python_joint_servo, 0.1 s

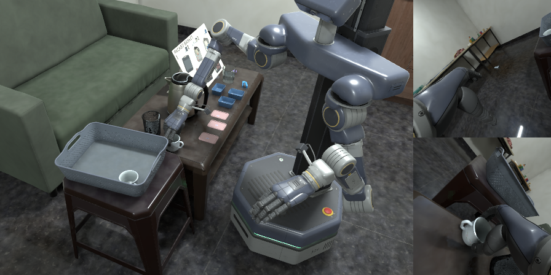R joints 76 84 -134 94 66 1 -2, 461 -323 454, 24 -4 -97, 79 58 17, 60, tips 15 10 125, 24 85 125, 6 86 125, -10 40 63, -21 39 57. L joints 92 32 -53 130 50 -81 -4, 420 349 700, 41 0 -91, -91 0 -41, 96, tips 15 12 123, 21 -106 124, 4 -106 125, -13 -107 122, -28 -104 102. Torso joints 237. Base. Camera 857 817 1477, -34 -69 -64, -91 42 3
right.servo_j([1.333, 1.470, -2.345, 1.646, 1.149, 0.023, -0.030])
right.gripper.move(0.060)
right.move_thumb(0.015, 0.010, 0.125)
right.move_index(0.024, 0.085, 0.125)
right.move_middle(0.006, 0.086, 0.125)
right.move_ring(-0.010, 0.040, 0.063)
right.move_little(-0.021, 0.039, 0.057)
left.servo_j([1.611, 0.566, -0.930, 2.271, 0.870, -1.419, -0.067])
left.gripper.move(0.096)
left.move_thumb(0.015, 0.012, 0.123)
left.move_index(0.021, -0.106, 0.124)
left.move_middle(0.004, -0.106, 0.125)
left.move_ring(-0.013, -0.107, 0.122)
left.move_little(-0.028, -0.104, 0.102)
torso.move(0.237)
base.move(0.000, 0.000, 0.000)

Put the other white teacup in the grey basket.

right.servo_j([1.333, 1.470, -2.345, 1.645, 1.149, 0.024, -0.030])
right.gripper.move(0.045)
right.move_thumb(0.016, 0.030, 0.122)
right.move_index(0.023, 0.072, 0.124)
right.move_middle(0.006, 0.073, 0.123)
right.move_ring(-0.010, 0.040, 0.061)
right.move_little(-0.021, 0.039, 0.054)
